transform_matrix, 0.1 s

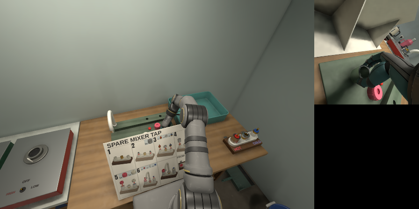R 489 -74 53, 0 0 -100, -45 89 0, 37, tips 12 15 104, 20 64 105, 6 65 105. Base. Camera 20 133 758, 70 -22 -68, -30 -95 0
matrix: -0.891 -0.455 0.001 0.489 -0.455 0.891 0.002 -0.074 -0.002 0.002 -1.000 0.053; gripper: 0.037; thumb: 0.012 0.015 0.104; index: 0.020 0.064 0.105; middle: 0.006 0.065 0.105
base: 0.000 0.000 0.000

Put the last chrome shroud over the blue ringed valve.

matrix: -0.930 -0.367 0.001 0.477 -0.367 0.930 0.002 -0.086 -0.002 0.001 -1.000 0.087; gripper: 0.022; thumb: 0.013 0.027 0.102; index: 0.020 0.057 0.104; middle: 0.006 0.059 0.104
